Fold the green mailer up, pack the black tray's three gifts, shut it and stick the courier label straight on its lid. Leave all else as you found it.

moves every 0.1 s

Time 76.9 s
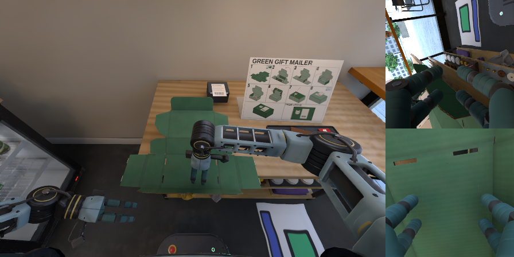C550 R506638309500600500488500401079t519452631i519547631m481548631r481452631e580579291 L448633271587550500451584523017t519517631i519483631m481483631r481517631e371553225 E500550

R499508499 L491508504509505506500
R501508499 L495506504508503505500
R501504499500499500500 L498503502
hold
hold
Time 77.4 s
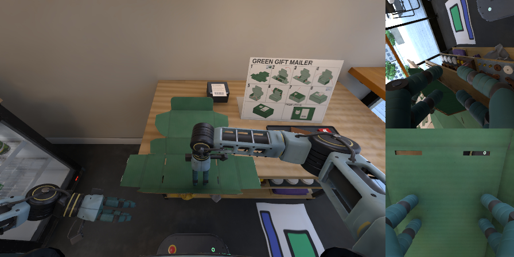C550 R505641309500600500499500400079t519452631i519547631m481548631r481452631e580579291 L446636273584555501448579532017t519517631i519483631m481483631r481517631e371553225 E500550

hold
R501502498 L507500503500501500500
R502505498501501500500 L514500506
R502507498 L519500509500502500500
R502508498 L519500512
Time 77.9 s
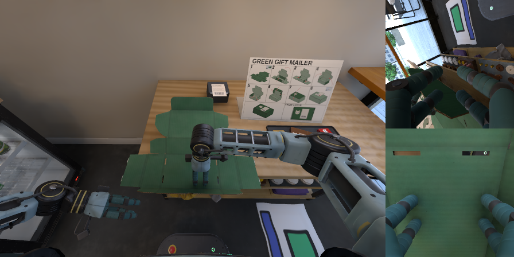C550 R506641309500600500499500400079t518452631i519547631m481548631r481452631e580579291 L450636275584555499449579533017t519517631i519483631m481483631r481517631e371555229 E500550

R502508498500501500500i500501500 L515498522499500500500
L511496534498499500500
L509494542497498500500
Ri500502500r500501500 L510493545496498499500
L513490544493496496500
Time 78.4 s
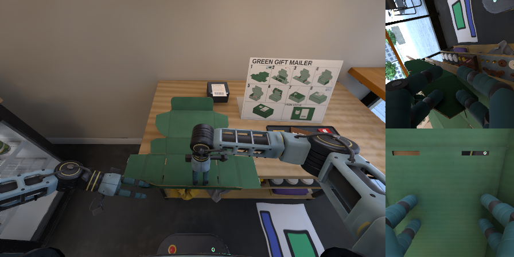C550 R506641309500600500498500400079t518451631i519547631m481548631r481451631e580580291 L455634291584554498449581529017t519517631i519483631m481483631r481517631e371559242 E500550

Rm500501500 L518488541489495493500
L524487535486493491500m500499500
Ri500503501 L529489528485492490500
R502508498 L534492520486492490500m500498500e511509530
Rt501501501m500501501r500501501 L539495512489493491500
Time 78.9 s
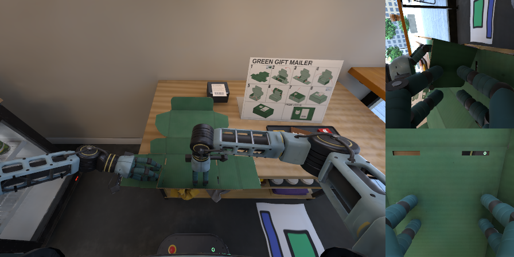C550 R506641309500600500498500400079t518452631i519547631m481548631r481452631e580579291 L466630303591541496459591507016t519517631i519484631m481483631r481517631e375563256 E500550

L543497504493495494500
L544500498496498497500
L538505489498503499500i500498500m500501500
L529510482500506499500
Ri500504500 L517509484500506500500i500499500
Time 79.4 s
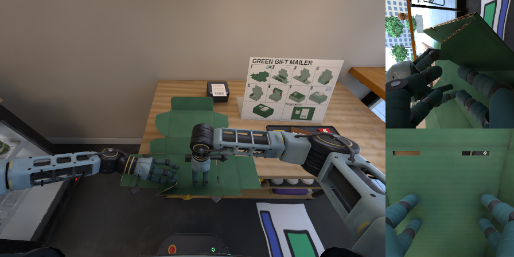C550 R505641309500600500498500400079t519452631i519547631m481548631r481452631e580579291 L481631300593537493463593502018t519517631i519483631m481483631r481517631e380567265 E500550

hold
Lt500501501
Rm500502500
L501500499
Rt501501500r500501500
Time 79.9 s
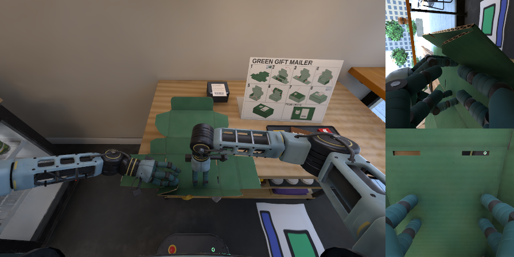C550 R505641309500600500498500400079t519452631i519547631m481548631r481452631e580579291 L482632299592537491463593503018t519517631i519483631m481483631r481517631e381568266 E500550

hold
Ri500505500
Rr500501500 L501500500t499501500
hold
Ri500505499m500502499
L502500500
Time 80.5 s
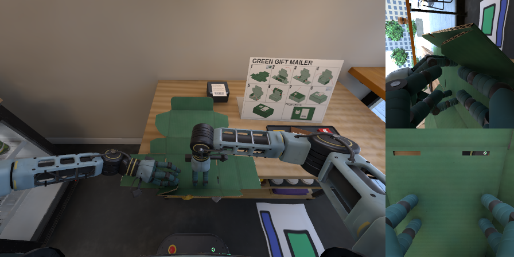C550 R505641309500600500498500400079t519452631i519548631m481548631r481452631e580579291 L482632299592537491463593503019t518517631i519483631m481483631r481517631e381568266 E500550

Rr500501500
Rm500501500 Lt501500500
hold
R502507498i500505500 L493496504500498500500t501500499
R502506498t500500499 L478490513501494500500
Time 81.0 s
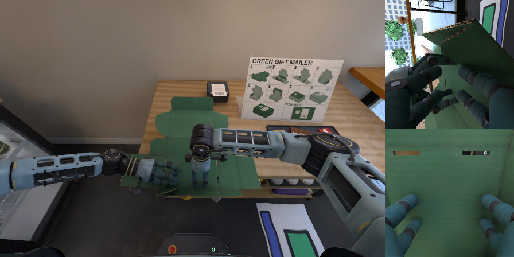C550 R505641309500600501498501400079t519452631i519548631m481548631r481452631e580579291 L481632300592537492463593503018t519517631i519483631m481483631r481517631e381568266 E500550

R502504498t500499500 L462488516501492500500
R502502498t500499500 L449490511
R502500498 L444494509500497501500
R502499498 L445498514498499502500t500500501
R502497499t500501500i500499500 L450501525497498505500
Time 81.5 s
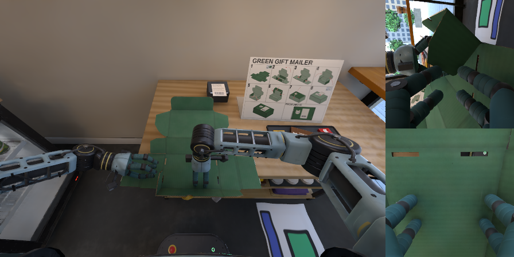C550 R506641308500600500498500400085t519451631i519552631m481549631r481452631e580579291 L460628306592539498461592500019t519518631i519483631m481483631r481517631e375563255 E500550

R501495499i500497500 L456503536495498507500
R501495502i500496500m500499500r500499500 L462504545494496508500
R501497507 L468506550491493508500e512499528
R501500511 L475507554490490508500
R501502513 L483508556489487508500
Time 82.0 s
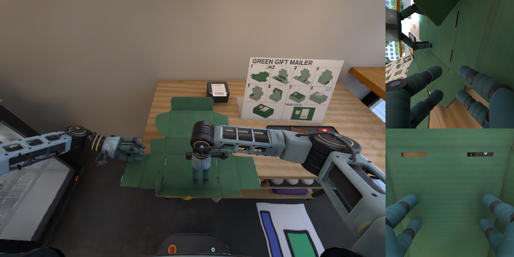C550 R506640311500600500498500400080t519452631i519549631m481548631r481452631e580579291 L444631326588548501452587486019t519517631i519482631m481483631r481517631e378563262 E500550

R501504510 L492508558489487507500
R501505506 L502507560490489506500
R501507502 L510507561492491506500
R501508500 L514507562492491506500
R501508499 L520506549494493505500
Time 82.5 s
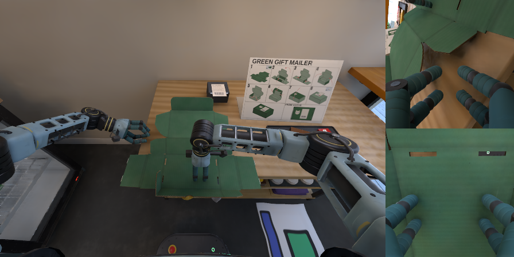C550 R506642313500600500498500400080t519452631i519548630m481548631r481452631e579579291 L445635352583556505449579467019t519517631i519482631m481483631r481517631e392566280 E500550

L529505526
Ri500499501 L530503499499500501500
Rt500499501 L522500475501504499500
Rm500499501 L512497460502506498500
L507496453502507498500e472488477
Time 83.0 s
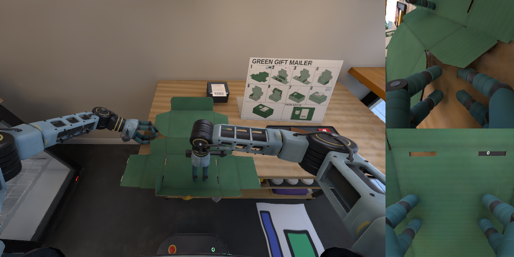C550 R506642313500600500498500400080t519452631i519548631m481548631r481452631e578579292 L454636347583556503447579468019t519517631i519482631m481484631r481517631e394567283 E500550

Ri500499501 L506495452503507498500e474489477
L507496451503508497500i500503500
Ri500499501 L512496450506509495500i500510499
L517495451509508493500t500498499i500507498m500501499r500498499
Rt499499500 L523494458513508492500t500495498i500513497m500506498r500493498
